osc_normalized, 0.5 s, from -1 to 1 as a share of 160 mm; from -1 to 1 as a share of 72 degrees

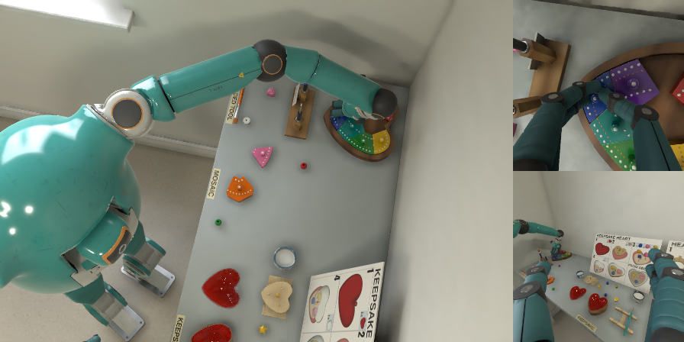R 365 -201 378, 50 86 -7, 86 -51 -1, 126, tips 0 -75 146, 12 74 147, -12 74 147. L 339 678 41, -42 13 -90, 74 62 -25, 2, tips 0 8 144, 12 -5 145, -12 -17 147. Base. Camera 601 -98 1592, -20 30 -93, 79 61 2

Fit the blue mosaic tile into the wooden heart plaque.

[0.000, 0.000, 0.000, 0.000, 0.000, 0.000, -1.00, 0.000, 0.000, 0.000, 0.000, 0.000, 0.000, 0.000, 0.000, 0.000, 0.009, -0.086, 0.155, 0.001, 0.010, -0.028, 0.62, 0.000, 0.067, 0.002, 0.000, -0.070, 0.006, 0.000, -0.017, -0.005, 0.000, 0.000, 0.000]
